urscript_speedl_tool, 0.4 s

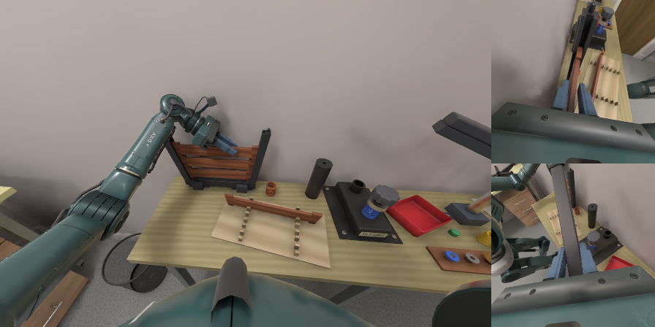R 455 162 151, -68 62 39, 50 0 87, 25. L -41 311 431, 79 61 -7, -8 0 -100, 19. Base. Head -3 41. Camera 496, 0 65 76, 100 0 0

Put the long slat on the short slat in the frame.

speedl(in_tool([0.000, 0.000, 0.000, 0.00, 0.00, 0.00]), a=5) # right
rq_move(252) # right
speedl(in_tool([0.013, 0.000, -0.010, 0.00, 0.00, 0.00]), a=5) # left
rq_move(207) # left
set_base([0.000, 0.000, 0.000])
set_head([0.00, 0.00])
